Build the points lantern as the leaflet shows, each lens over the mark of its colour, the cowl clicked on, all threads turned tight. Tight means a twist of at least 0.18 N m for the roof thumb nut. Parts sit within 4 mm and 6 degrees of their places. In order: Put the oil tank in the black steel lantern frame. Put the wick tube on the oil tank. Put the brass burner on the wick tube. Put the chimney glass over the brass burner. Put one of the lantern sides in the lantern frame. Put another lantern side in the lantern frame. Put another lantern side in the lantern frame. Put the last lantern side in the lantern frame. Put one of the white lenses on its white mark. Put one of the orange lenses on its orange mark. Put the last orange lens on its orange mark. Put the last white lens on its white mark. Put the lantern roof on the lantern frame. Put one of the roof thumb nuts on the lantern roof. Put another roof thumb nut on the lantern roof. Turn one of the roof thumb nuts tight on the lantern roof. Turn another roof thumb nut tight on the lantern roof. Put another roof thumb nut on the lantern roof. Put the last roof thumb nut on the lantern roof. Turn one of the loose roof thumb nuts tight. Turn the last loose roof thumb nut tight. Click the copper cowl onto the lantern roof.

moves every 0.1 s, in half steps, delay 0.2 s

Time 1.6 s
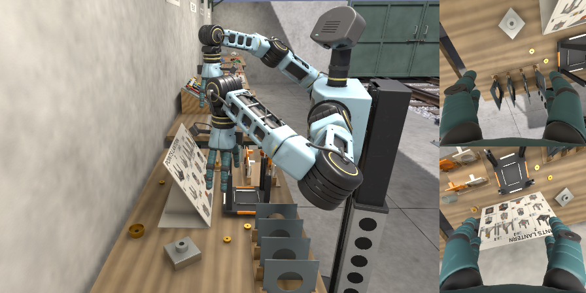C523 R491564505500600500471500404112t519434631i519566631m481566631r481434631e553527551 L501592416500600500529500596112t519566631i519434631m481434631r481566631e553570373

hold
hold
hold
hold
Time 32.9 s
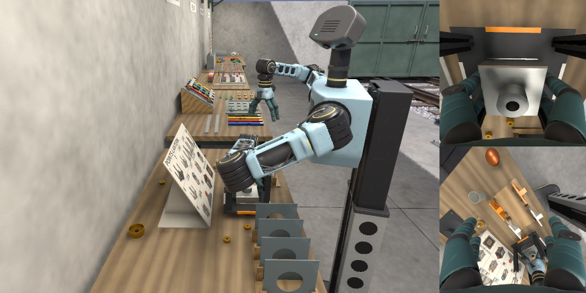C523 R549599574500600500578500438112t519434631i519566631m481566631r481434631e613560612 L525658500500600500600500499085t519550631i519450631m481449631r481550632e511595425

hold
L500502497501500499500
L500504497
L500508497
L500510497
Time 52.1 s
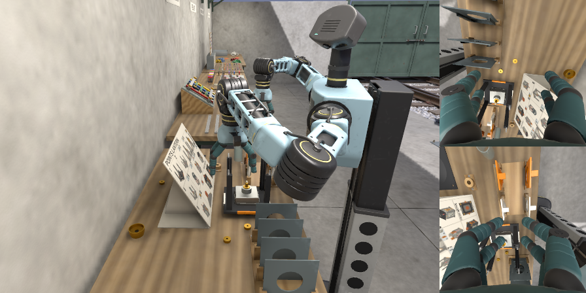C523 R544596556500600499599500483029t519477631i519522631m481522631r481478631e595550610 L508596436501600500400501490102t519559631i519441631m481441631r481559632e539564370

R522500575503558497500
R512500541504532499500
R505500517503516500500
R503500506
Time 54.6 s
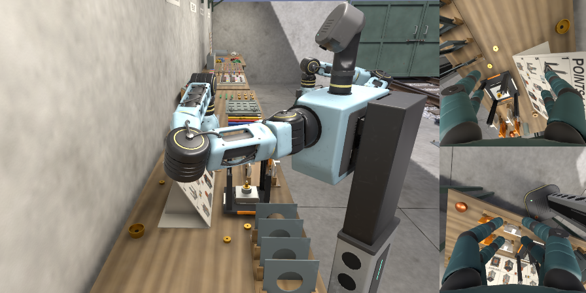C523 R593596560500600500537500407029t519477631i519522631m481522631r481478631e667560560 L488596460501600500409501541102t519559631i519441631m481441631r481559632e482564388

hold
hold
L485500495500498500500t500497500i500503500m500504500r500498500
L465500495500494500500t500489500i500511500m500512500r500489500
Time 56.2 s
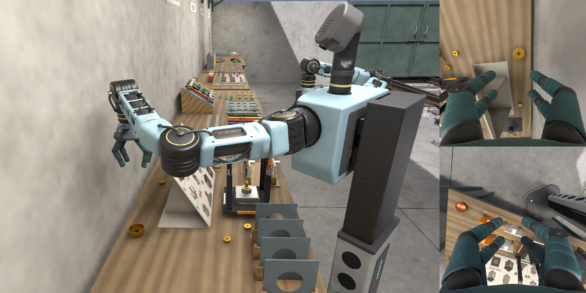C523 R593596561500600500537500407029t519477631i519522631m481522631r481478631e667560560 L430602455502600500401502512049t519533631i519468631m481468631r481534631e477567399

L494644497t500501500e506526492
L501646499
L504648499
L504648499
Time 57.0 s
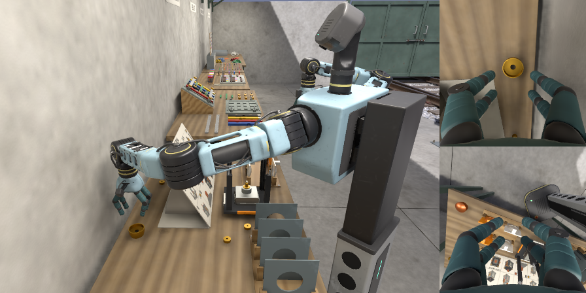C523 R593596561500600500537500407029t519477631i519522631m481522631r481478631e667560560 L425648455501600500401501510055t519535631i519464631m481465631r481535631e478577401

L504538499
hold
hold
hold
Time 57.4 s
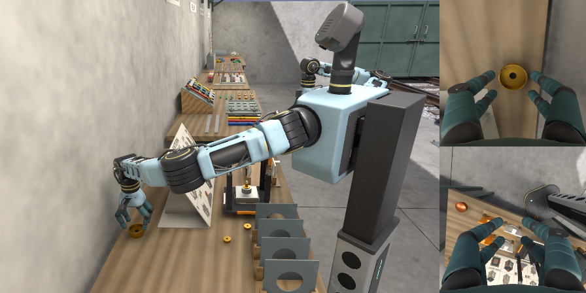C523 R593596561500600500537500407029t519477631i519522631m481522631r481478631e667560560 L425660455501600500400501510055t519535631i519464631m481465631r481535631e478582403

hold
L499512496t500497499i500505499m500505499r500495499
L499524493500500503500t500490498i500516497m500515497r500485497
L499532493t500495499i500508499m500508499r500493499
L500526494t500501501i500498501m500498501r500502501
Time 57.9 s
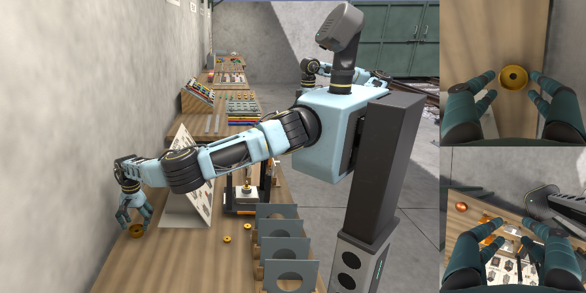C523 R593596561500600500537500407029t519477631i519522631m481522631r481478631e667560560 L425660454500600500400500510054t519535631i519465631m481465631r481535631e478582403

L501518499i500493501m500493501r500507501
Lt500504501i500494501m500493501r500506501
Lt500502500i500497500m500497500
L501498499i500499500r500501500
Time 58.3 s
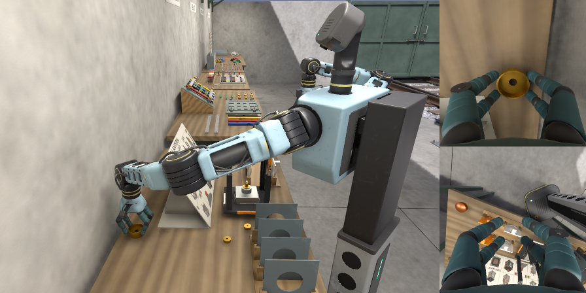C523 R593596561500600500537500407029t519477631i519522631m481522631r481478631e667560560 L425665454500600500400500510046t519532631i519469631m481470631r481531631e478584404

hold
hold
hold
Lt500494500i500506500m500506500r500494500
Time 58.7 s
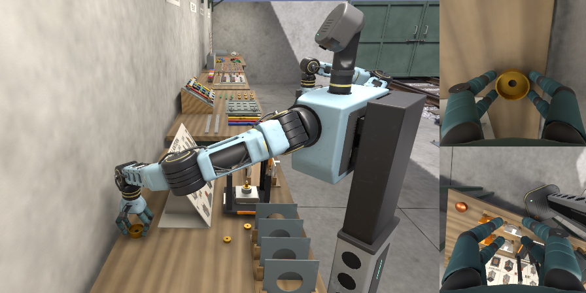C523 R593596561500600500537500407029t519477631i519522631m481522631r481478631e667560560 L425665454499600500400499510051t519534631i519467631m481467631r481533631e478584404

Lt500498500i500503500m500503500r500498500
Lt500495499i500509499m500508499r500492499
Lt500495500i500505500m500505500r500495500
Li500505500
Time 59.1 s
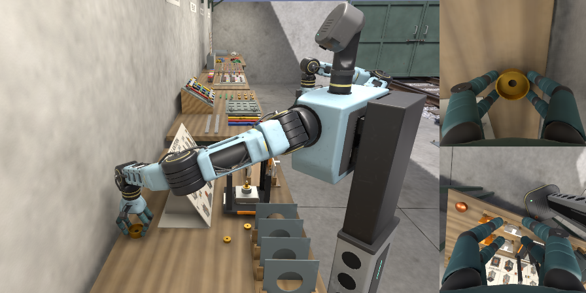C523 R593596561500600500537500407029t519477631i519522631m481522631r481478631e667560560 L425665454499600500400499510045t519530631i519470631m481470631r481530631e478584404

Lt500499500r500498500
Lt500495499i500510498m500509498r500491498
Lt500491497i500517495m500516496r500485496
L501496499t500490497i500518494m500516495r500484495
L501484499i500517495m500515496r500484496
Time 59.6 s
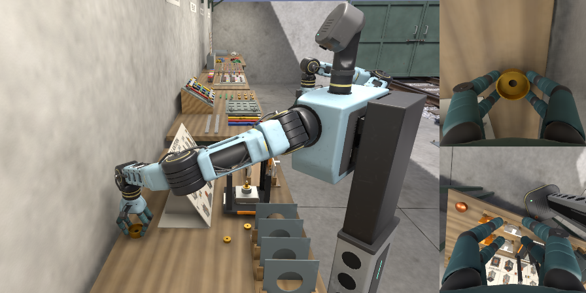C523 R593596561500600500537500407029t519477631i519522631m481522631r481478631e667560560 L425665454499600500400499510039t519528631i519473631m481473631r481527631e478584404

L501464499
L503428500i500516496
L503392500
L503362500
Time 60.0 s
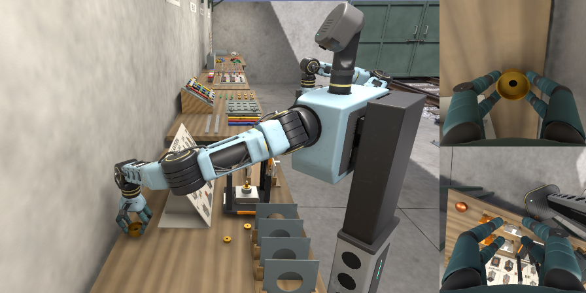C523 R593596561500600500537500407029t519477631i519522631m481522631r481478631e667560560 L425662454499600500401499510037t519527630i519474631m481474631r481527631e478583404

L501346499
L501338499e496454487
L501336499e497454491
L501334499
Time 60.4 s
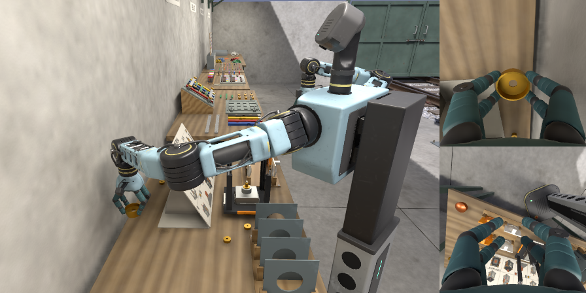C523 R593596560500600500537500407029t519477631i519522631m481522631r481478631e667560560 L425640454499600500401499510038t519527630i519474631m481474631r481527631e478577399

L506336500
L518344507500506497500
L538362516499516499500
L574394531499532499500
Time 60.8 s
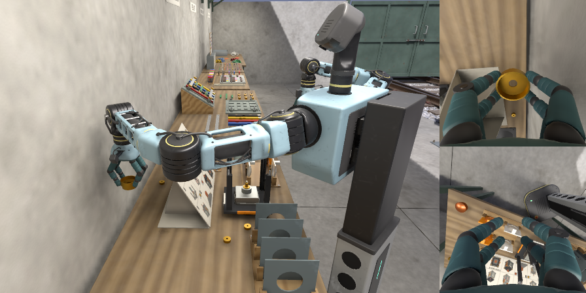C523 R593596561500600500537500407029t519477631i519522631m481522631r481478631e667560560 L425614454499600500401499510038t519527630i519474631m481474631r481527631e478570398

L609428548500546500500
L640462562500558500500
L658482570499566499500
L667494573500570497500
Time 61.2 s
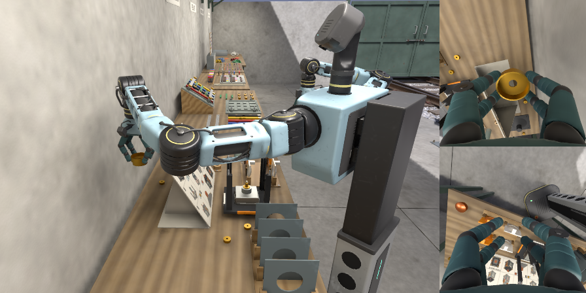C523 R593596561500600500537500407029t519477631i519522631m481522631r481478631e667560560 L437597459498600500404498528038t519527630i519474631m481474631r481527631e477567399

L670498573500572497500e488498528
L670500573500574497500
L671500574500574497500
L671500574499574496500e477496583
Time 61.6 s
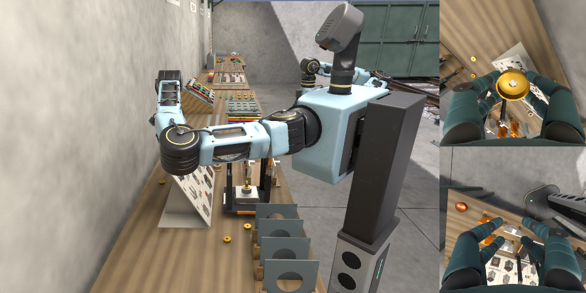C523 R593596561500600500537500407029t519477631i519522631m481522631r481478631e667560560 L464596471498600500422498562038t519527630i519474631m481474631r481527631e477567400

Re499496499 L671500574499572496500e481484599
L670500573500572497500e486472613
L668502571500572497500e493460620
L661516570500568497500e502466626
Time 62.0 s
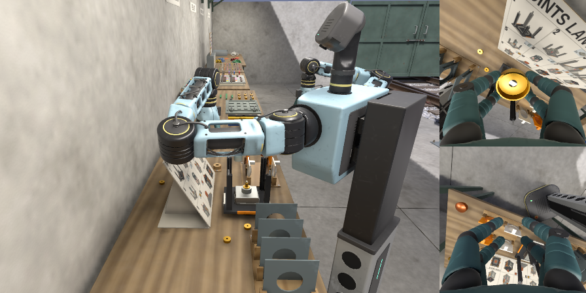C523 R593596561500600500537500407029t519477631i519522631m481522631r481478631e667560560 L491596484498600500454499589038t519527630i519474631m481474631r481527631e474566412

L649538562500564497500e512480625
L618574551500550497500
L584606533503536497500
L549630517503520497500
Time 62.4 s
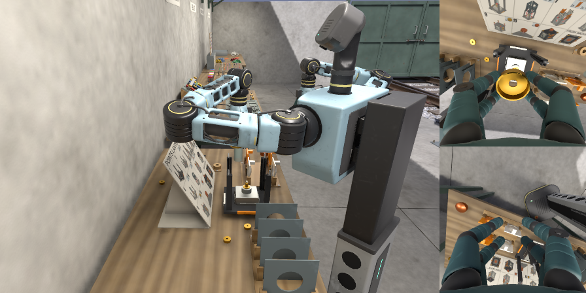C523 R593596561500600500537500407029t519477631i519522631m481522631r481478631e667559560 L517599495498600500490500600038t519527630i519474631m481474631r481527631e473560432

L523642503
L509642497
L503632497501502499500
L503604497
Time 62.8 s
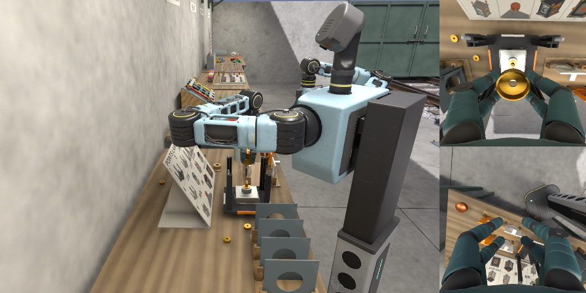C523 R593596561500600500537500407029t519477631i519522631m481522631r481478631e667559560 L525620499499600500502500600038t519527630i519474631m481474631r481527631e475568441

L502574496
L502540496
L502518496
hold
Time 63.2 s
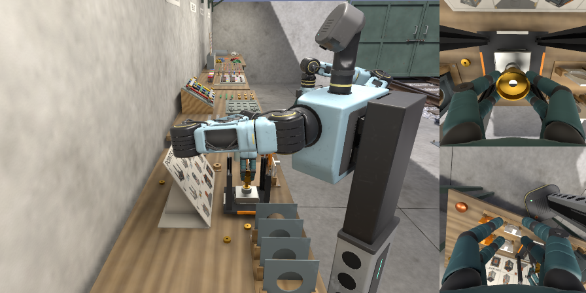C523 R593596561500600500537500407029t519477631i519522631m481522631r481478631e667560560 L525637499500600500503500600038t519527630i519474631m481474631r481527631e476577441

hold
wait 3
L499498496
hold
hold
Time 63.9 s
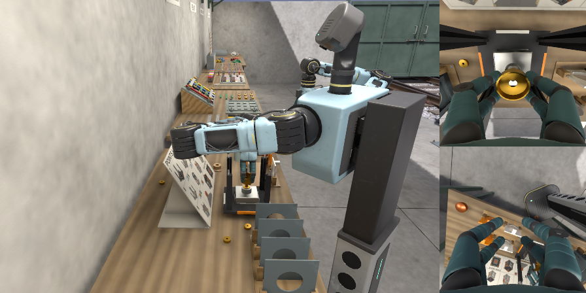C523 R593596561500600500537500407029t519477631i519522631m481522631r481478631e667560560 L525638499500600501503499600038t519527630i519474631m481474631r481527631e476578440

hold
L500500497
L501504499
L501508499
L501510499
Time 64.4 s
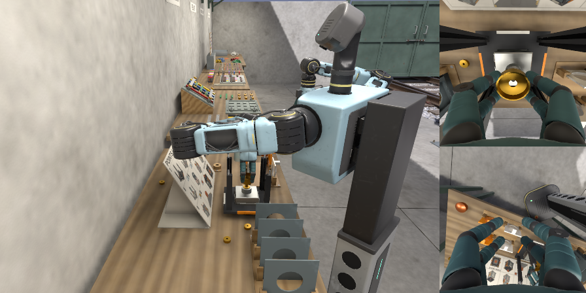C523 R593596561500600500537500407029t519477631i519522631m481522631r481478631e667560560 L525638499500600501503499600038t519527630i519474631m481474631r481527631e476578440

L501512499
L500512497
L500514497
L500512497
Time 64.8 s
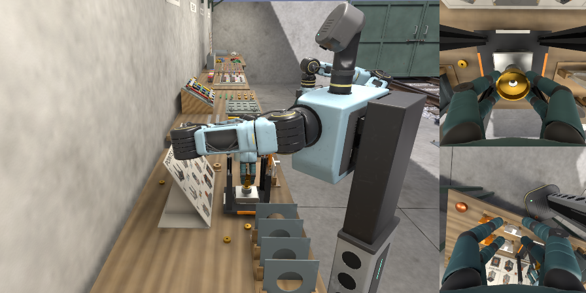C523 R593596561500600500537500407029t519477631i519522631m481522631r481478631e667560560 L525640499500600500503500600038t519527630i519474631m481474631r481527631e476579440

L500512497
L501512499
L501514499
L500514497
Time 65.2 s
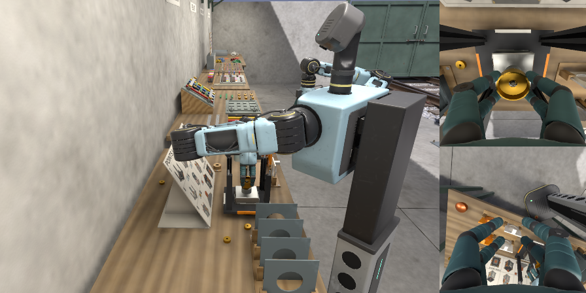C523 R593596561500600500537500407029t519477631i519522631m481522631r481478631e667560560 L525643499500600501503499600038t519527630i519474631m481474631r481527631e476580440

L500512497
L500512497
L500512497
L500514497
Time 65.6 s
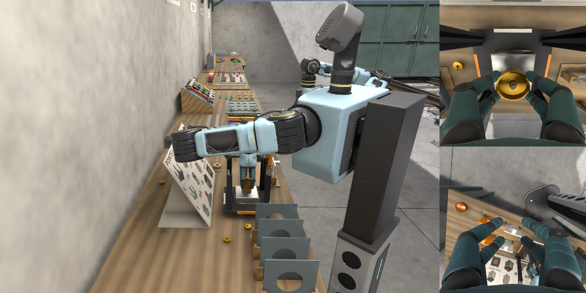C523 R593596561500600500537500407029t519477631i519522631m481522631r481478631e667560560 L525645499500600501503499600038t519527630i519474631m481474631r481527631e477581440

L500512497
hold
hold
L501502499
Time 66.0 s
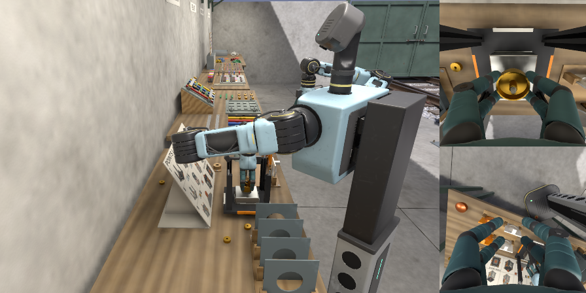C523 R593596561500600500537500407029t519477631i519522631m481522631r481478631e667560560 L525647499500600501503499600038t519527630i519474631m481474631r481527631e477582440

hold
hold
L500498497
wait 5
Lt500495499i501509498m501508498r501491498
Lt500499500i500501500m500501500r500499500
L499498499t500502500i500498500m500498500r500502500
L499496499t500504500i500496500m500496500r500504500
Lt500505500i500494500m500494500r500505500
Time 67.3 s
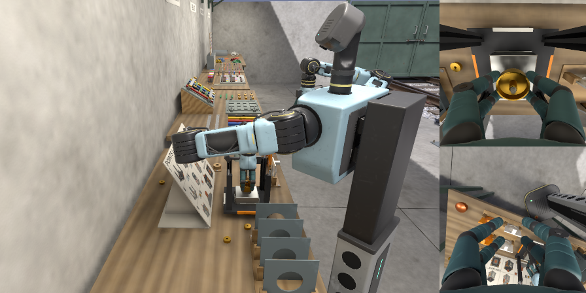C523 R593596561500600500537500407029t519477631i519522631m481522631r481478631e667560560 L525647499500600501503499600040t519528630i519472631m481473631r481528631e477582440

L501492499t500505500i500494500m500493500r500505500
L501482499t500503501i500496500m500496500
L501466499
L500436497
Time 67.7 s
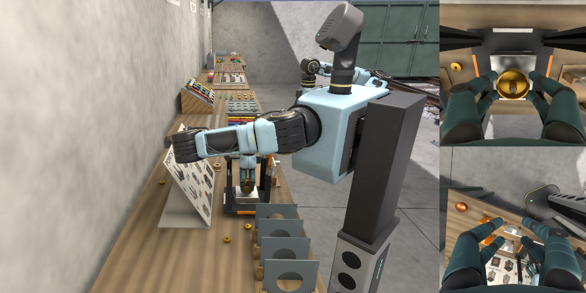C523 R593596561500600500537500407029t519477631i519522631m481522631r481478631e667560560 L525646499500600501503499600051t519534630i519467631m481467631r481533631e477582440

L500404497
L500374497
L500356497
L496348493499496501500
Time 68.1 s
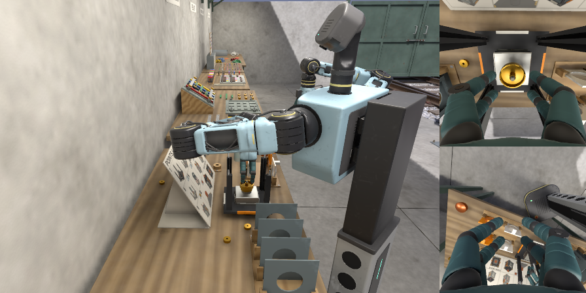C523 R593596561500600500537500407029t519477631i519522631m481522631r481478631e667560560 L525635499500600501503499600052t519534631i519466631m481466631r481534631e476578440

L490348487499490501500
L470362465497472500500e492436469
L447382442499452499500e487446429
L421418412499428499500e487464382
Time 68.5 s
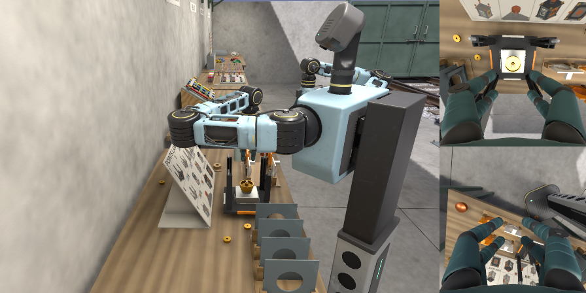C523 R593596561500600500537500407029t519477631i519522631m481522631r481478631e667560560 L524610498499600501499499600052t519534631i519466631m481466631r481534631e475568441

L400450390499410499500e493484343
L387476376499398499500
L381490373497394500500
L387496379497398500500
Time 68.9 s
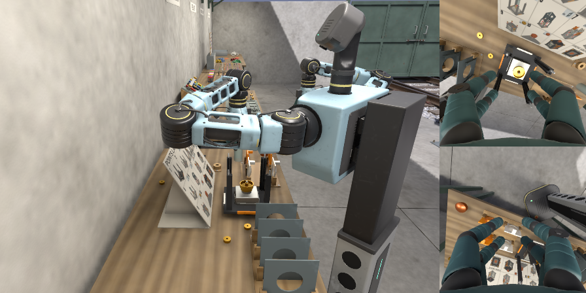C523 R593596561500600500537500407029t519477631i519522631m481522631r481478631e667560560 L511597484500600501460499592052t519534631i519466631m481466631r481534631e473561424

L399500389497406500500
L423500414497426500500
L446500438497448500500
L470500465499472501500
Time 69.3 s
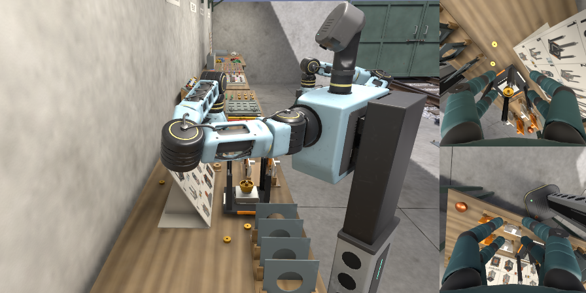C523 R593596560500600500537500407029t519477631i519522631m481522631r481478631e667559560 L493596465500600501417500556052t519534631i519466631m481466631r481534631e479562395

L485500484499486501500
hold
hold
hold
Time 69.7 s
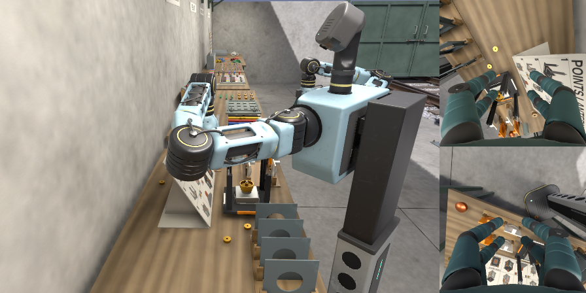C523 R593596561500600500537500407029t519477631i519522631m481522631r481478631e667559560 L487596460500600500409500541052t519534631i519466631m481466631r481534631e484563386

hold
B500497505
B500493513
B500487524
B501481533
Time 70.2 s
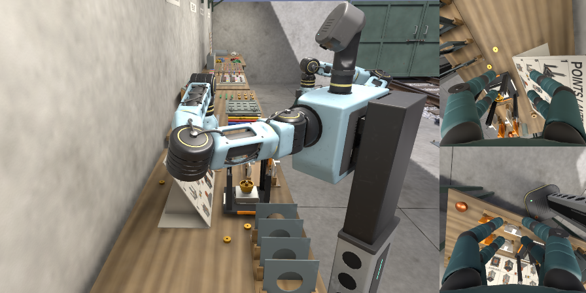C523 R592596561500600500538500407029t519477631i519522631m481522631r481478631e667559560 L487597459500600500408500540052t519534631i519466631m481466631r481534631e484563386

B501475542
B501471551
L504498502 B501467559
B502463566
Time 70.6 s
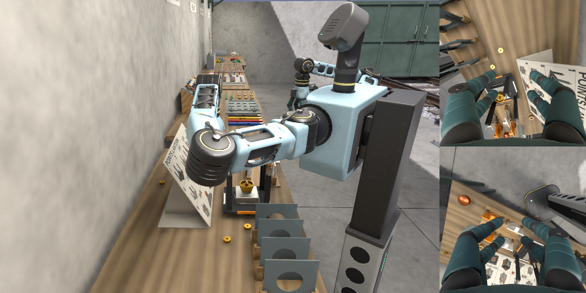C523 R587596566500600500547500412029t519477631i519522631m481522631r481478631e662559572 L493597454500600500405500530052t519534631i519466631m481466631r481534631e495563382

B503459571
B503457576
B503455580
B503453584
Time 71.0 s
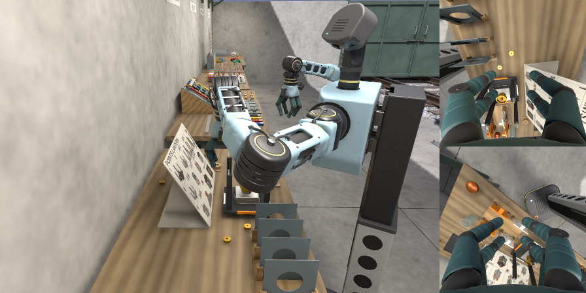C523 R575596574500600500563500422029t519477631i519522631m481522631r481478631e649559593 L505597445500600500401500511052t519534631i519466631m481466631r481534631e520563375

B504452585
B504452585
B503453584
B503454582
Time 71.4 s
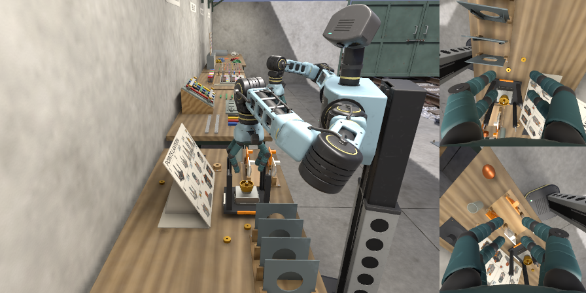C523 R559596581500600500580500440029t519477631i519522631m481522631r481478631e626559616 L521596439500600500401500487052t519534631i519466631m481466631r481534631e552563374

B503455579
B503458574
B502461569
B502465562
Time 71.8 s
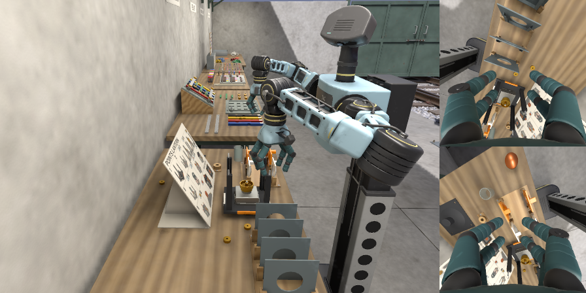C523 R542596583500600500592500460029t519477631i519522631m481522631r481478631e599559633 L538596437500600500407500464052t519534631i519466631m481466631r481534631e584563381

B502469555
B501474547
B500478538
B500483529
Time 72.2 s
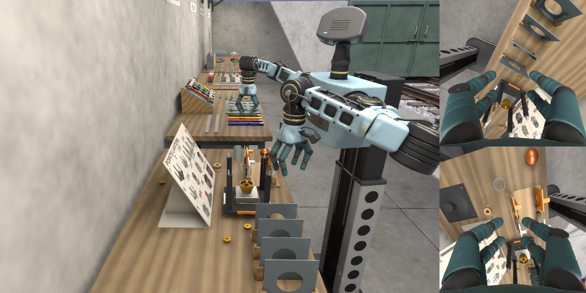C523 R529596583500600500597500477029t519477631i519522631m481522631r481478631e575559642 L551596438500600500414500449052t519534631i519466631m481466631r481534631e607563391

B500489519
B500495509
hold
hold
